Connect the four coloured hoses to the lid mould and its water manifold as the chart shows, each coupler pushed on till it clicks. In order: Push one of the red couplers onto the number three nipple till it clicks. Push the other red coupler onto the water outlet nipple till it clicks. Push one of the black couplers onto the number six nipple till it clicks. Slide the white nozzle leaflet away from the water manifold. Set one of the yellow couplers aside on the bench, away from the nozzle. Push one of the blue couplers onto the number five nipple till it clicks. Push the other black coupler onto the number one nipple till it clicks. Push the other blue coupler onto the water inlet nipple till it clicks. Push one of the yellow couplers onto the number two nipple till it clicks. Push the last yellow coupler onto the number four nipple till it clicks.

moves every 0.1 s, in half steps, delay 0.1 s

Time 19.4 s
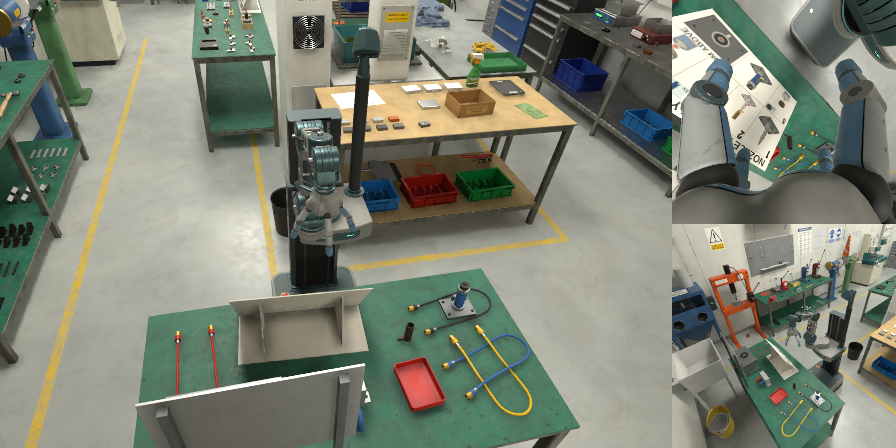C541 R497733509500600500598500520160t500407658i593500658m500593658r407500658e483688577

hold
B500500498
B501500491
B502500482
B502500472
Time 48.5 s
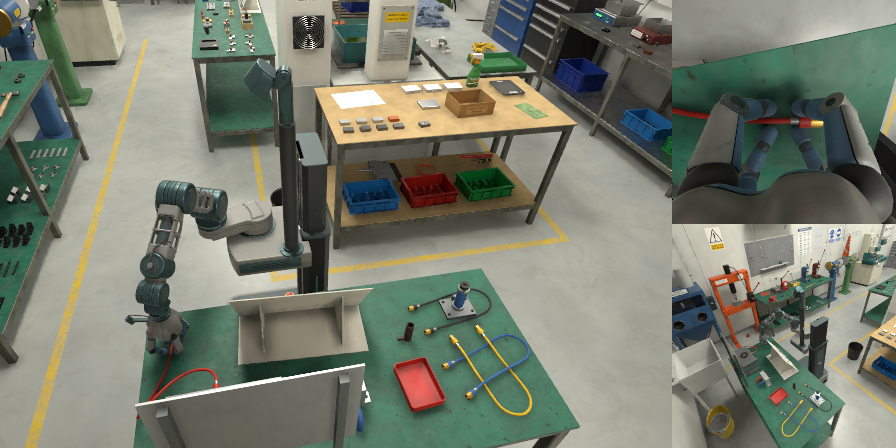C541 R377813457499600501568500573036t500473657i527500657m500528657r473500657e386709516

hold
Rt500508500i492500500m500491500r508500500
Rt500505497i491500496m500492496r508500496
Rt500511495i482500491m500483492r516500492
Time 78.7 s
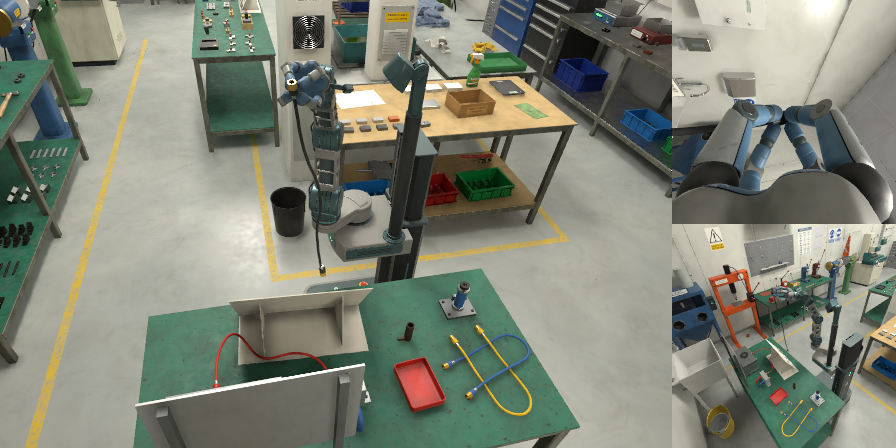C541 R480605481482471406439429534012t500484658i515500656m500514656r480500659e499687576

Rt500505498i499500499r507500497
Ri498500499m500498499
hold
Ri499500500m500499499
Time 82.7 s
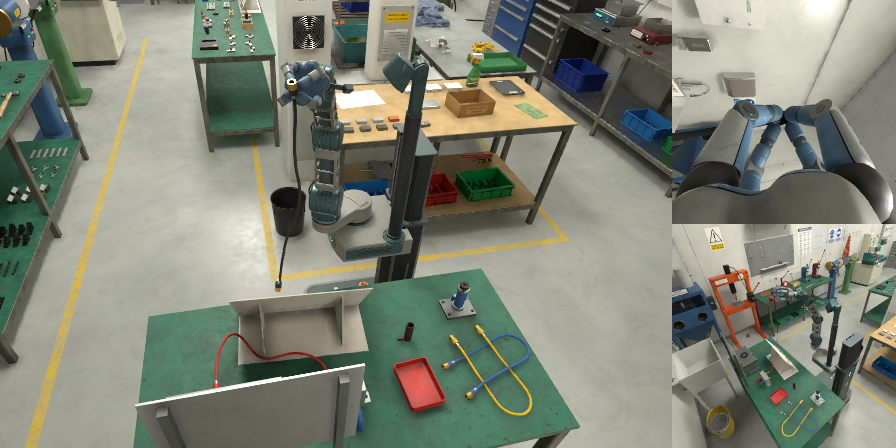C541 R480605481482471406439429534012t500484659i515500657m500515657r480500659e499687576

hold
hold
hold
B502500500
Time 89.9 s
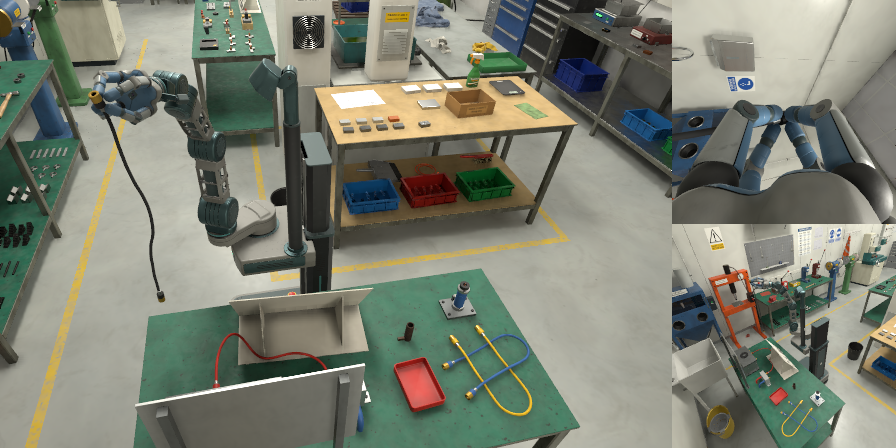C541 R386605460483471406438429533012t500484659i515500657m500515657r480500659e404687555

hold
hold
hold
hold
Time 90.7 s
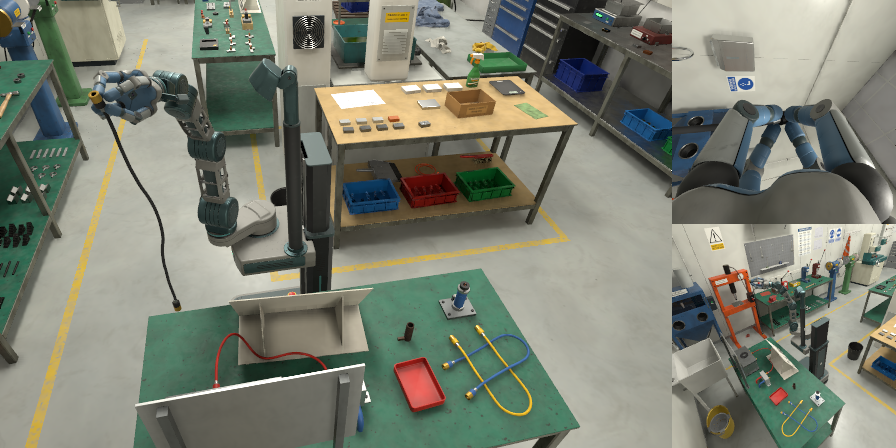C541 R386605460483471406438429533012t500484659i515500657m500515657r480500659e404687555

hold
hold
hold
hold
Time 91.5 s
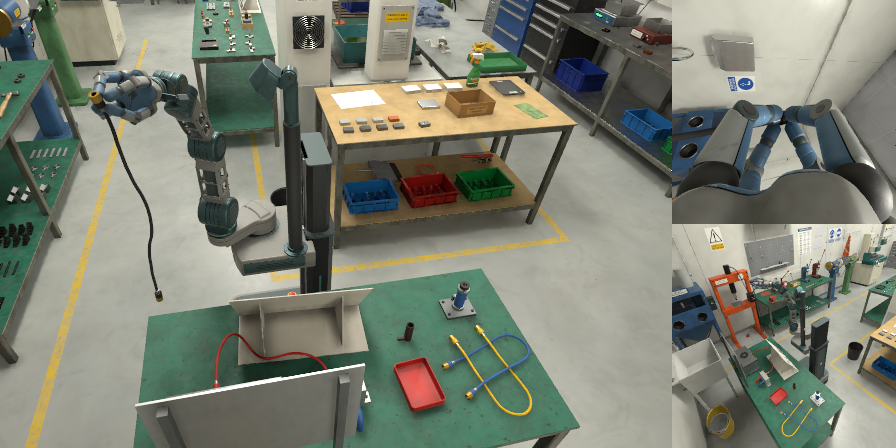C541 R386605460483471406438429533012t500484659i515500657m500515657r480500659e404687555

hold
hold
hold
hold
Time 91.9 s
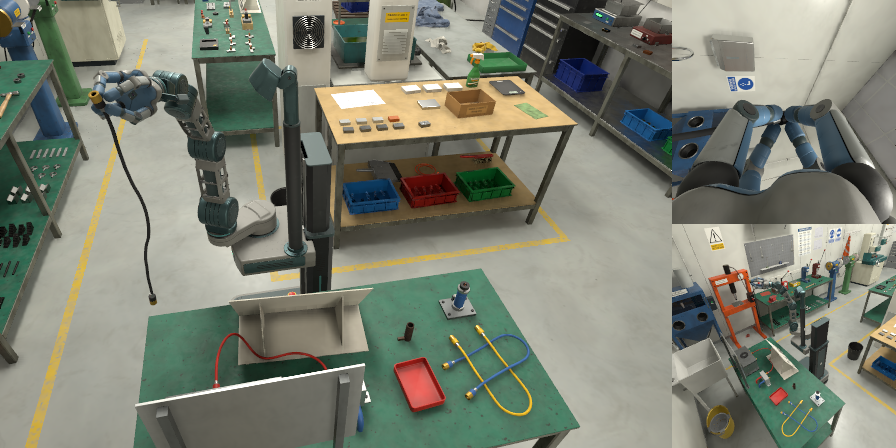C541 R386605460483471406438429533012t500484659i515500657m500515657r480500659e404687555

hold
hold
hold
hold
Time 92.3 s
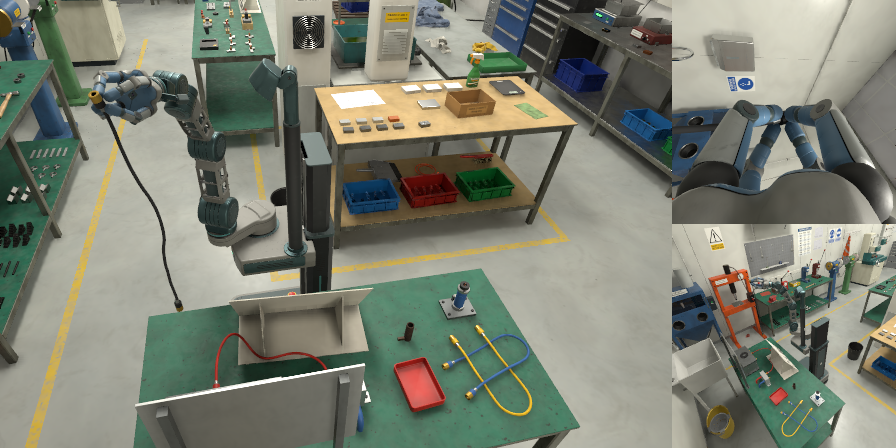C541 R386605460483471406438429533012t500484659i515500657m500515657r480500659e404687555

hold
hold
hold
hold
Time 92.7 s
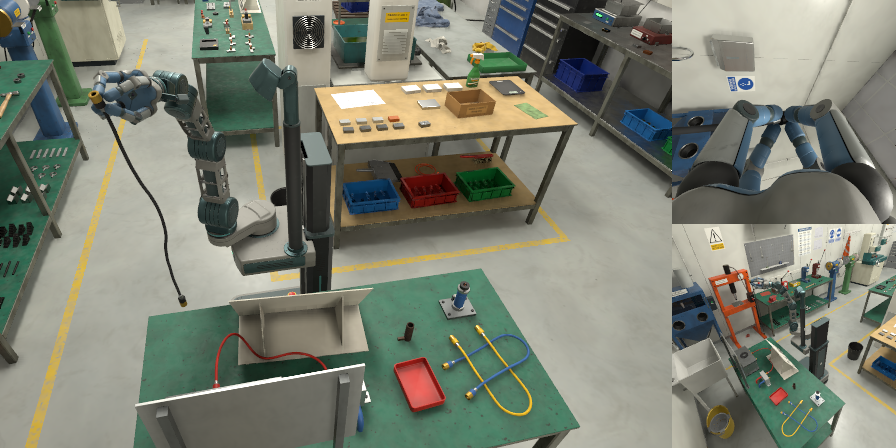C541 R386605460483471406438429533012t500484659i515500657m500515657r480500659e404687555

hold
hold
hold
hold
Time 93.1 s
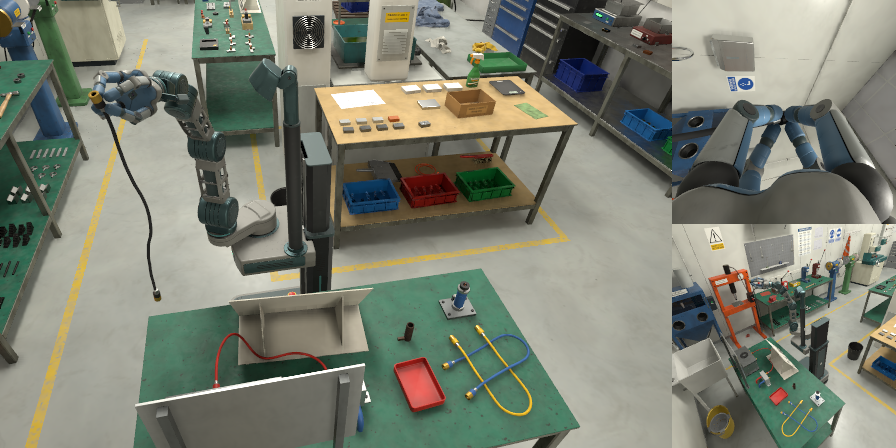C541 R386605460483471406438429533012t500484659i515500657m500515657r480500659e404687555

hold
hold
hold
hold
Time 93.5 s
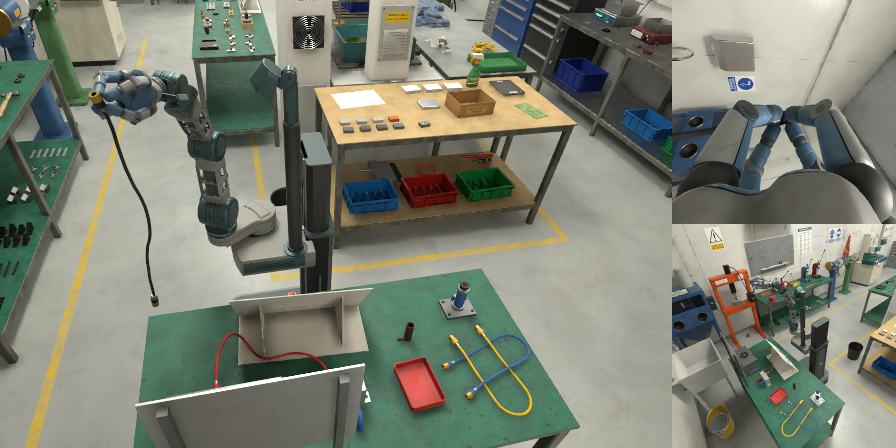C541 R386605460483471406438429533012t500484659i515500657m500515657r480500659e404687555

R501508494502500500500
R503518485506498499500
R505532470512498497500
R506548455516498496500
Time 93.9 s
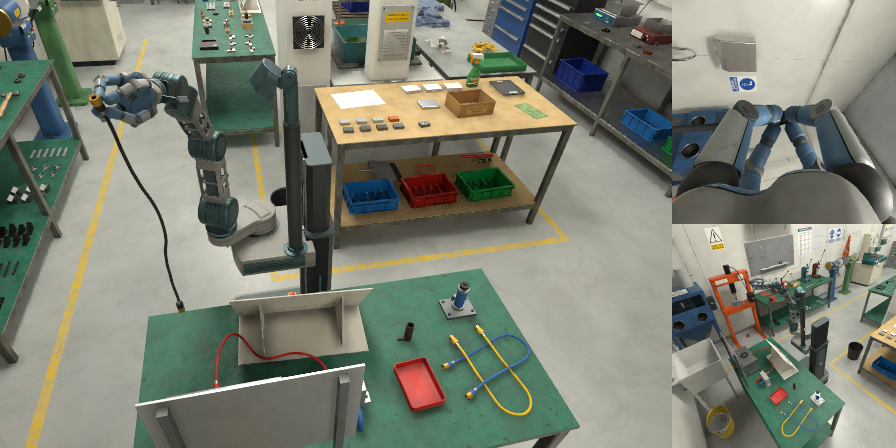C541 R386607459483473405438428531012t500484659i515500657m500515657r480500659e404687555

R510564440519498495500
R512574429523496494500
R511580425527496493500
R510582423527494493500
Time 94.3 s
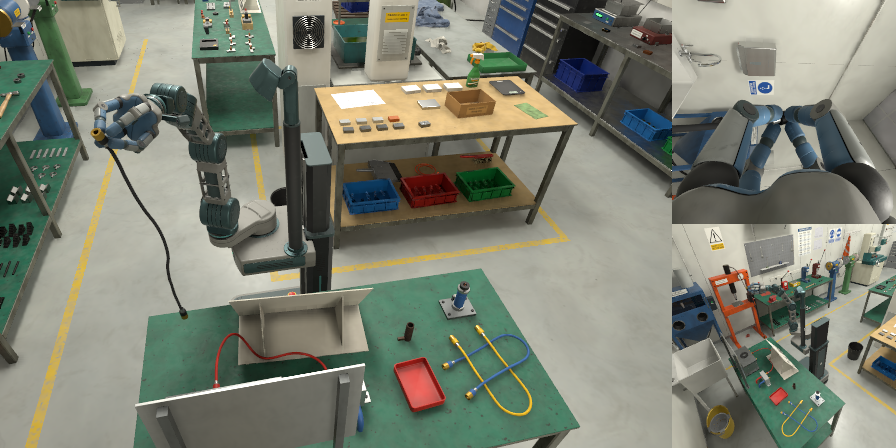C541 R388620447484487402435427520012t500484659i515500657m500515657r480500659e405687552

R512582423527494493500
R511582425527496491500
R511584434527496491500
R509588444527494493500
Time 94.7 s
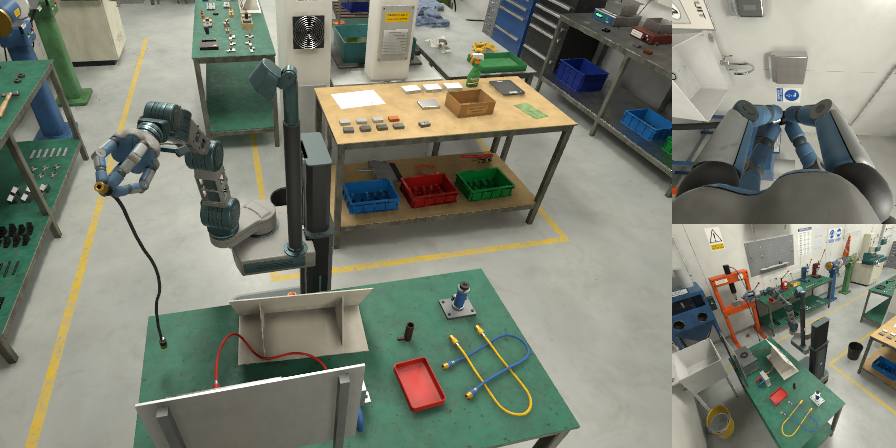C541 R390638430488507401430428503012t500484659i515500657m500515657r480500659e404688541

R502592465527494491500
R498598484529494491500
R497602505529492491500
R496606517528490489500
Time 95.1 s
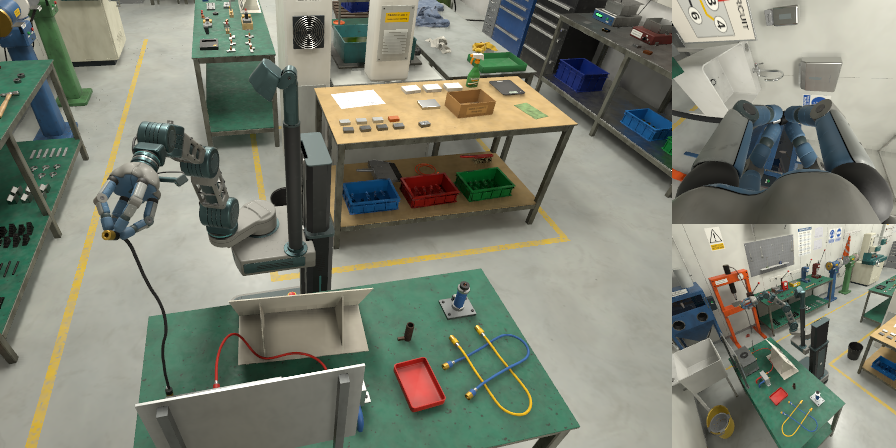C541 R391658421493528404426434487012t500484659i515500657m500515657r480500659e402690536

R494608524528492489500
R494610526528492489500
R496610526528490489500
R494612524528490489500
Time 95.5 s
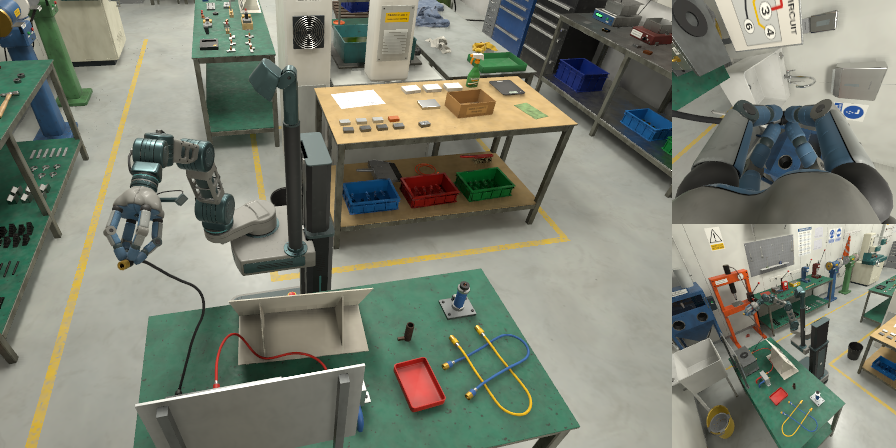C541 R390682426501546411423444470012t500484658i515500657m500515657r480500659e396689544

R495612522526490488500
R500612518521488485500
R502612516514488482500
R503614514510488481500
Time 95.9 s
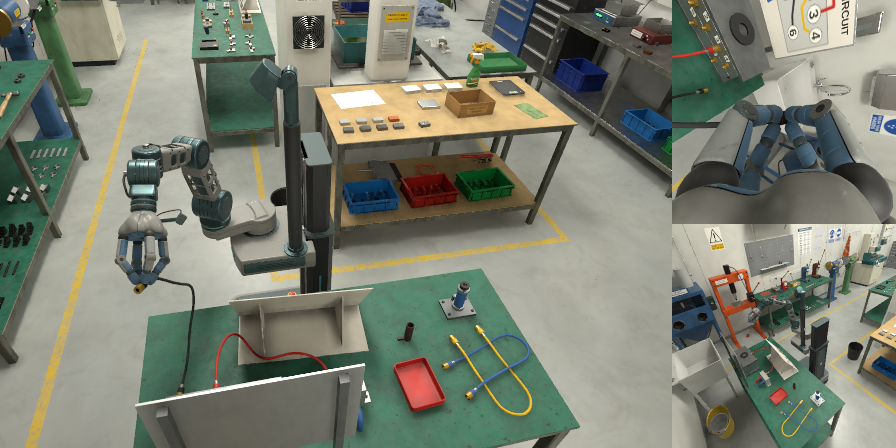C541 R390706430512560421421458456012t500484658i515500657m500515657r480500659e391690548

R505614511505488480500
R506614509504488481500
R506614509501488479500
R508614506501488479500
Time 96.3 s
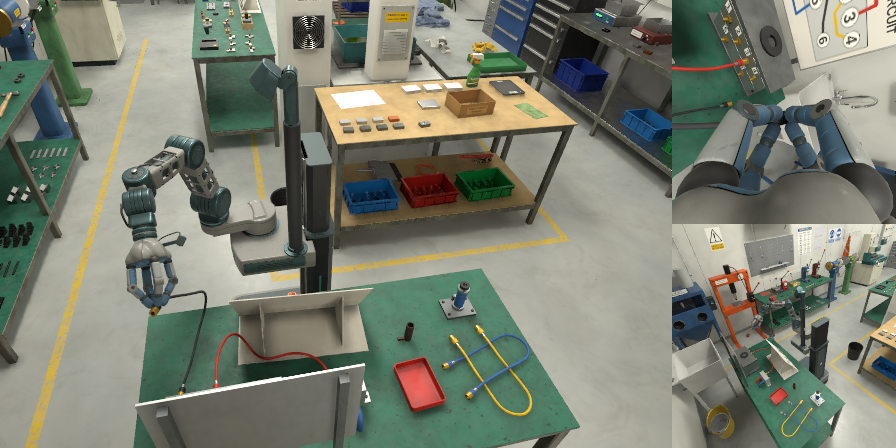C541 R391730433527561426420471447012t500484658i515500657m500515657r480500659e386691550

R509612502504490481500
R511608495506490482500
R513604486508490484500
R516600480511490487500
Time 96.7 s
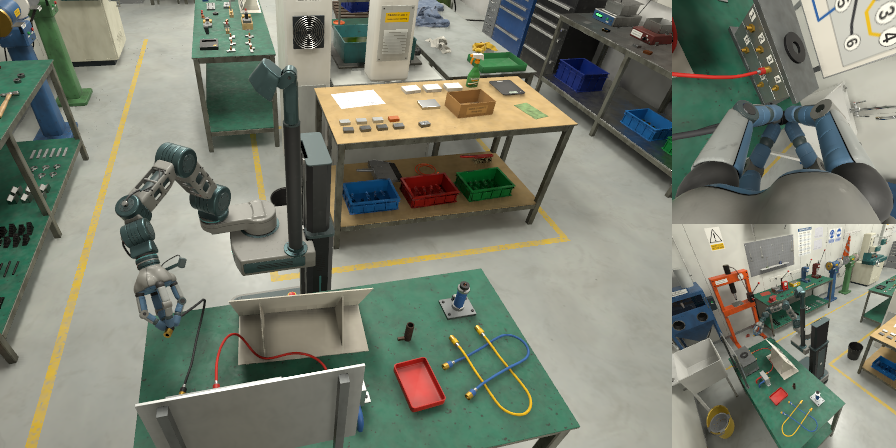C541 R394754433541558430421484441012t500484658i515500657m500515657r480500659e380696543

R518596473514490488500
R521594468514490488500
R521592466514490488500
R523590468514490488500
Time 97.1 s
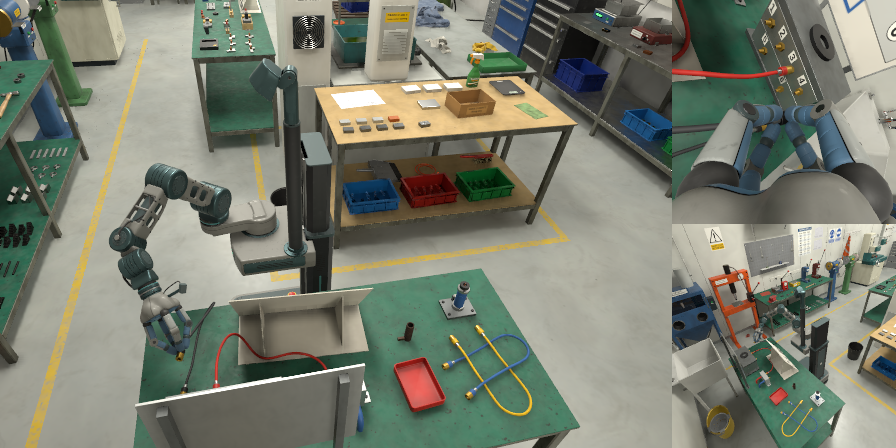C541 R398775428552560439425497434012t500484658i515500657m500515657r480500659e375706527

R526586471512492491500
R531582474509494494500
R536568477505496497500
R536556479501498498500
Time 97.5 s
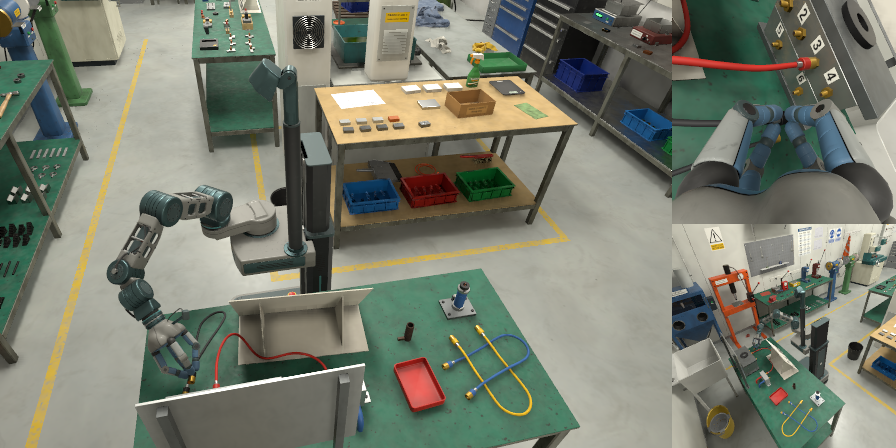C541 R404794422560561448430509429012t500484658i515500657m500515657r480500659e374720512

R530540480
R523526484
R513514486
R510506491
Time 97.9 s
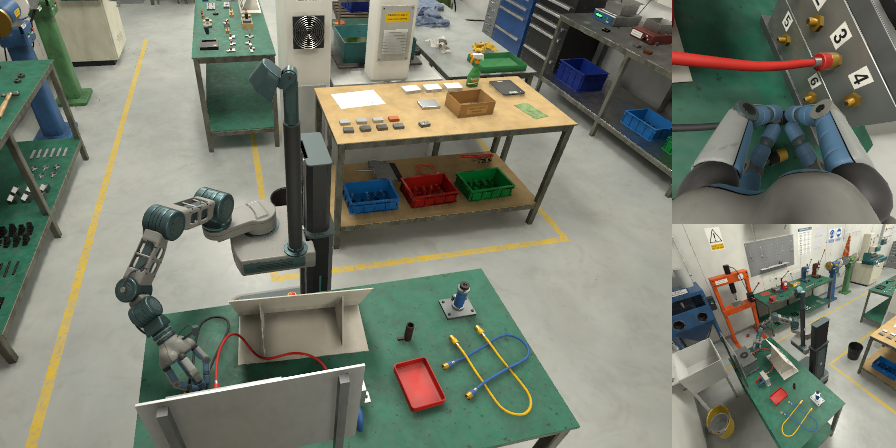C541 R411803417561561449431510429012t500484658i515500657m500515657r480500659e376726506

R503502495
hold
hold
R500498500
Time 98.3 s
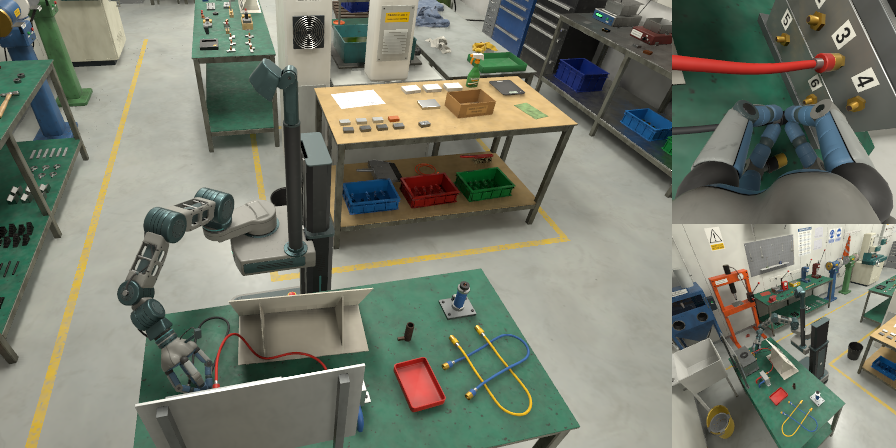C541 R412804416561561449430510429012t500484658i515500657m500515657r480500659e377727505

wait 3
R501498498502498500500
R503496495502494501500
R506496492502492501500
R508494492502492501500
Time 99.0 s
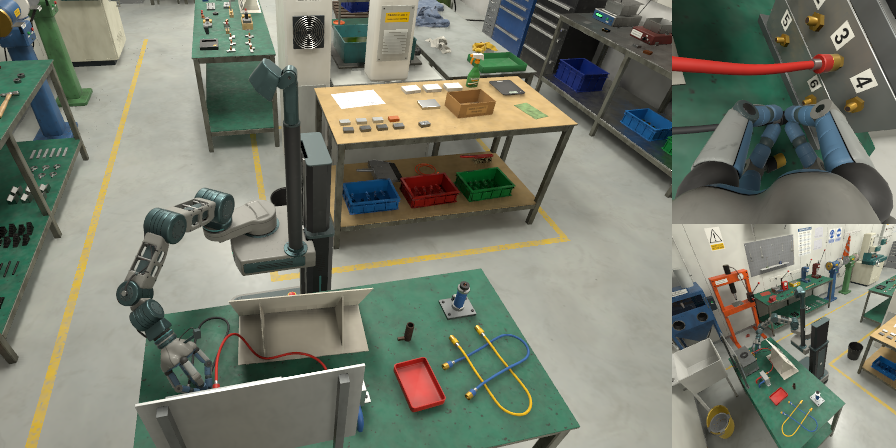C541 R412804416562561451432510428012t500484658i515500657m500515657r480500659e377728504

R506494490502492501500
R506494490500490502500
R506496490500490502500
R508496492502492501500
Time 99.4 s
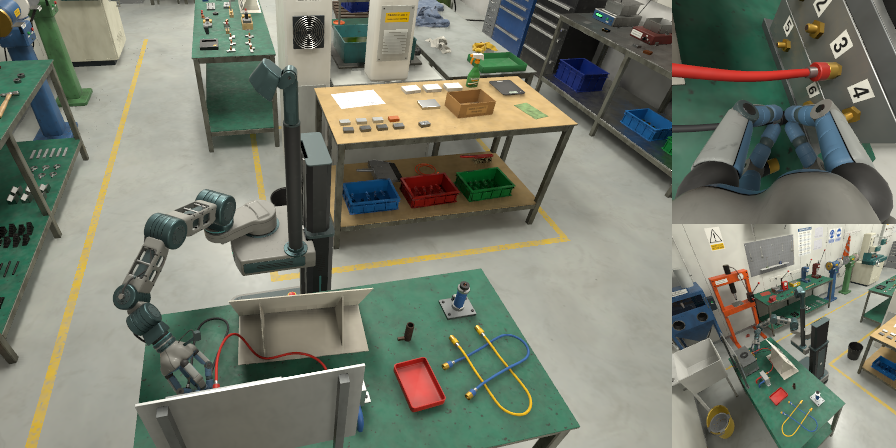C541 R413803414564563455436510424012t500484658i515500657m500515657r480500659e378731501

R506494490502494501500
R504496493500494500500
R502498491
R502500489
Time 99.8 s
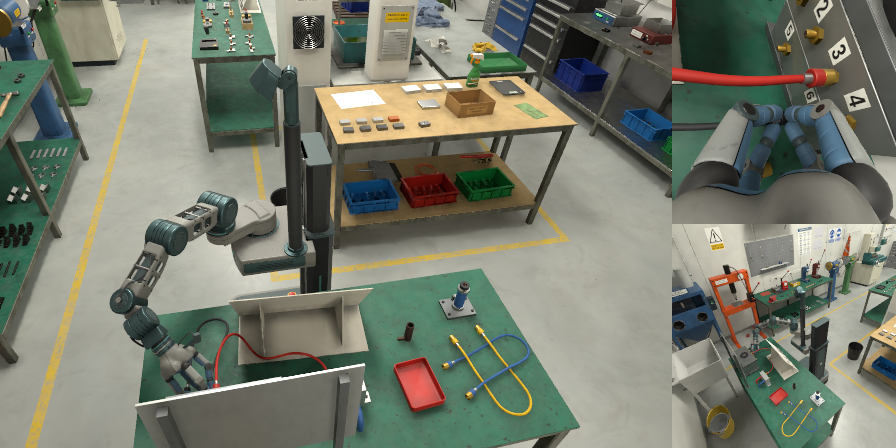C541 R415802412566564460441511420012t500484658i515500657m500515657r480500659e379734498

R504500491
R502498491
R502498493
R502500493
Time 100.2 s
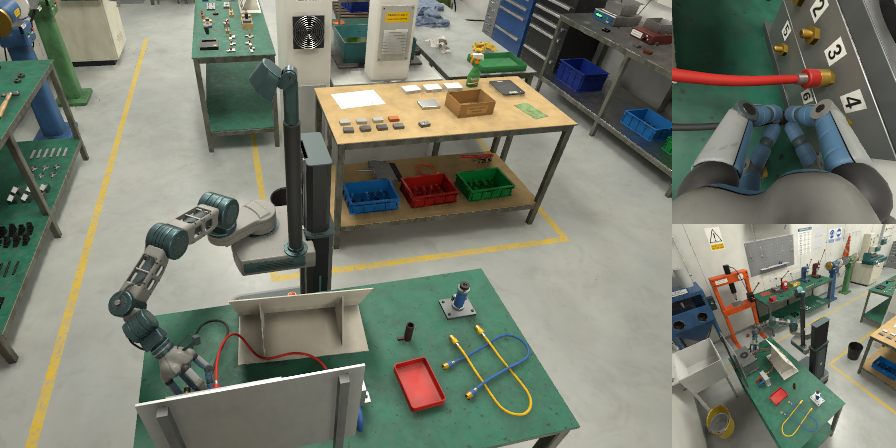C541 R415802410566564460441511420012t500484658i515500657m500515657r480500659e379736496

R503500495500500500500
R500500500
hold
hold
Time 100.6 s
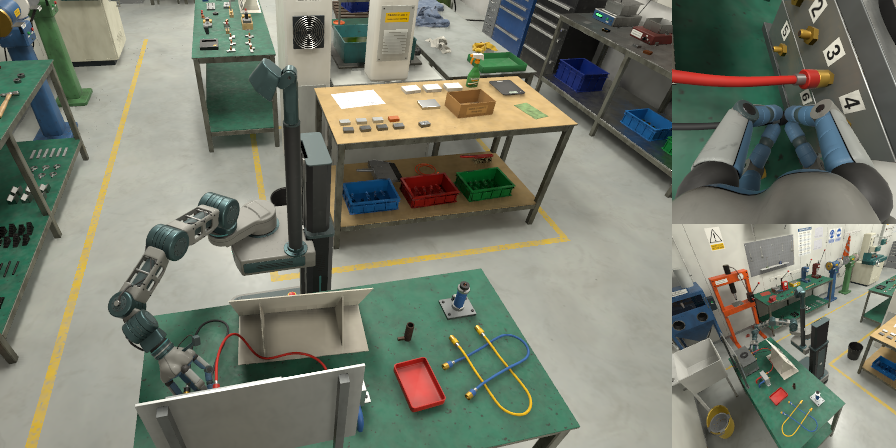C541 R415802410566564460441511420012t500484658i515500657m500515657r480500659e379736496

hold
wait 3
R501500496
R502500491
R505500486
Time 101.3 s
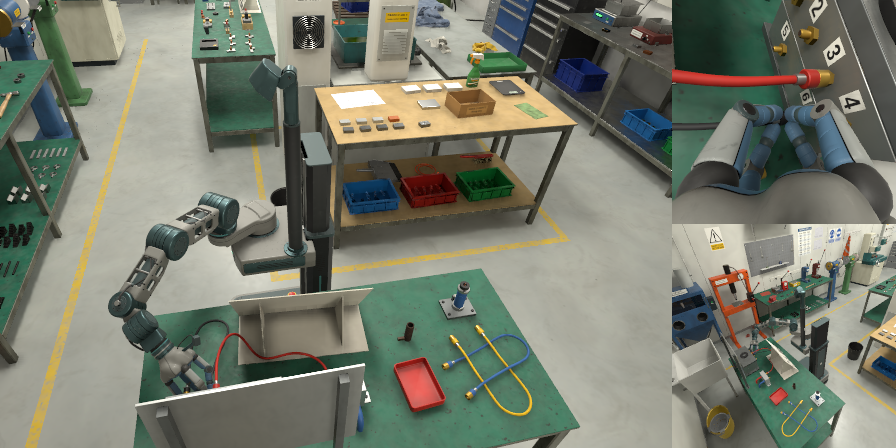C541 R415802410566564460441511420012t500484658i515500657m500515657r480500659e379737496

R506500484
R504500485
R506500482
R507500480
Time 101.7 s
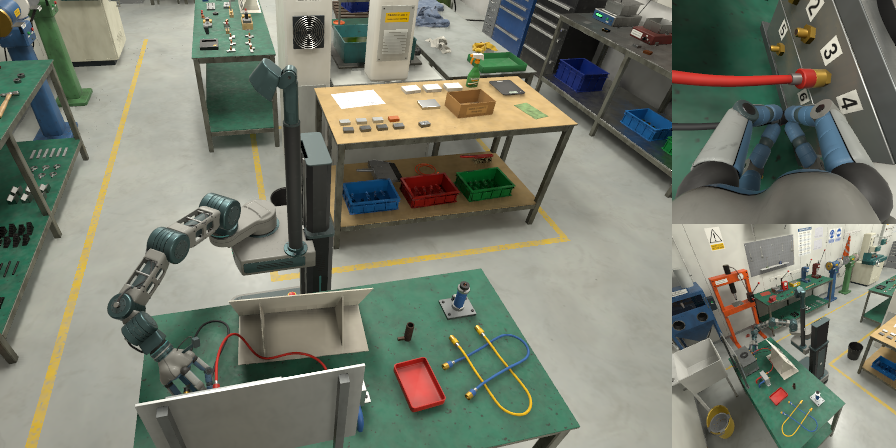C541 R415802408566564461441511420012t500484658i515500657m500515657r480500659e380739494

R507500478
R508500475
R508502475
R508500473
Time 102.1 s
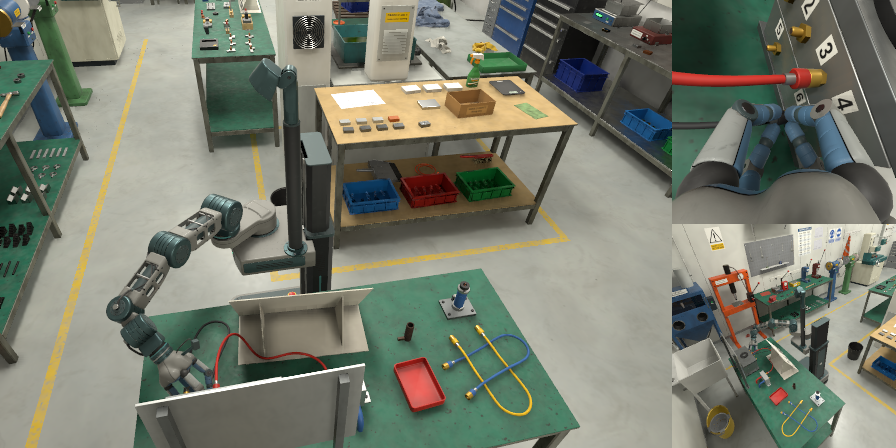C541 R416802407566564461442512420014t500482659i515500657m500515657r478500659e381742492

R510502473
Rm500499499r509500497
R508506492t500509497
R506506499
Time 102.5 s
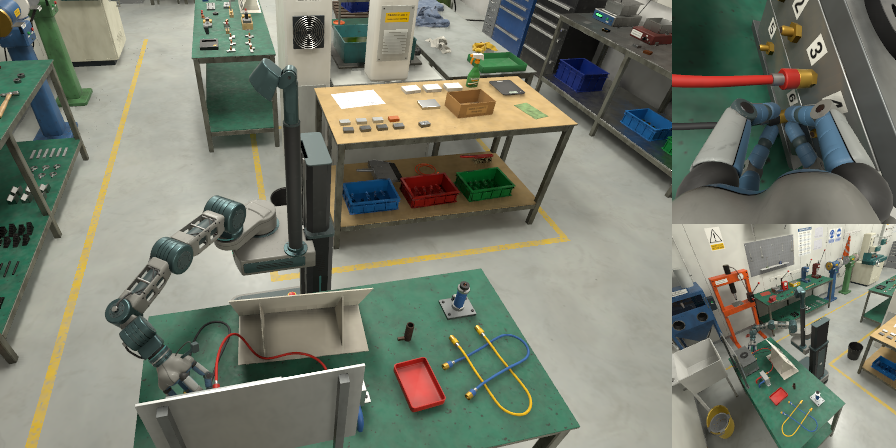C541 R416801404566564461441511420016t500480660i515500657m500515657r475500660e382745490

R506506501
hold
Rt500507497
R506506499r510500496
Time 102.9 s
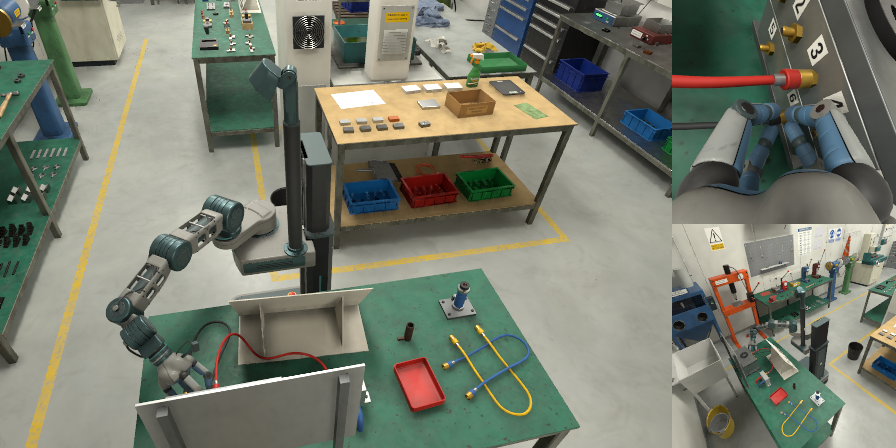C541 R416801404566564460441511420014t500481660i515500657m500514656r475500661e382743491

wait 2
R506506501t500506498i501500501m500502501r509500497
R505506505t500500498i507500501m500507501r503500497
R500502510t500491498i514500501m500515501r496500497
R496498517t500487498i516500500m500517500r493500497
